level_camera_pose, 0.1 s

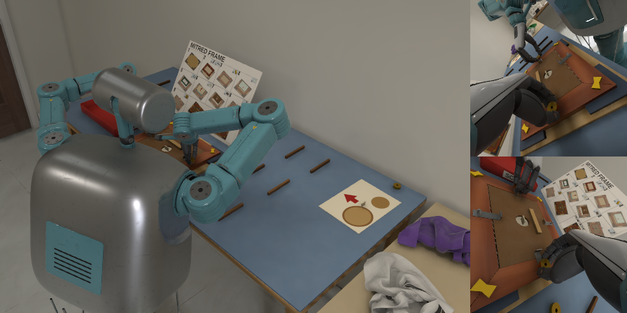R -151 922 1278, 0 100 -1, 16 1 99, 18, tips 16 30 124, 24 63 124, 6 64 125. L -328 922 1470, 1 100 0, -77 1 63, 18, tips 15 -30 124, 24 -64 125, 7 -63 125. Base. Camera 973, 0 58 81, 100 0 0
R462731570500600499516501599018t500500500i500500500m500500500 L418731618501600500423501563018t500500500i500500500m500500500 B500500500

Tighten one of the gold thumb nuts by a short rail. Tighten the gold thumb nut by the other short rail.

R463731570499600500561500579003t500508498i499497499m500495498 L418731617499600500462500592003t500491498i499506498m500503499
